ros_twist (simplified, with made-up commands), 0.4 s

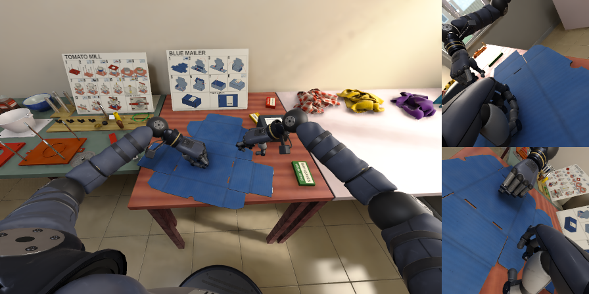R 578 28 24, 10 6 -99, -2 100 5, 24, tips 16 19 106, 16 74 107, 6 43 74, -10 40 66, -22 39 60. L 473 204 -1, 2 -24 -97, -2 97 -24, 0, tips 17 -41 104, 20 -52 107, 6 -44 68, -10 -41 61, -21 -41 55. Base. Camera 123 21 523, 66 19 -73, 28 -96 0

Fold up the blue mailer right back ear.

right_twist: {linear: {x: 0.001, y: 0.003, z: -0.053}, angular: {x: 0.00, y: 0.00, z: 0.00}}
right_gripper: {position: 0.025}
right_thumb: {thumb_x: 0.000, thumb_y: 0.000, thumb_z: 0.000}
right_index: {index_x: 0.000, index_y: 0.000, index_z: 0.000}
right_middle: {middle_x: 0.000, middle_y: 0.000, middle_z: 0.000}
right_ring: {ring_x: 0.000, ring_y: 0.000, ring_z: 0.000}
right_little: {little_x: 0.000, little_y: 0.000, little_z: 0.000}
left_twist: {linear: {x: 0.000, y: 0.000, z: 0.000}, angular: {x: 0.00, y: 0.00, z: 0.00}}
left_gripper: {position: 0.000}
left_thumb: {thumb_x: 0.000, thumb_y: 0.000, thumb_z: 0.000}
left_index: {index_x: 0.000, index_y: 0.000, index_z: 0.000}
left_middle: {middle_x: 0.000, middle_y: 0.000, middle_z: 0.000}
left_ring: {ring_x: 0.000, ring_y: 0.000, ring_z: 0.000}
left_little: {little_x: 0.000, little_y: 0.000, little_z: 0.000}
cmd_vel: {linear: {x: 0.000, y: 0.000}, angular: {z: 0.000}}
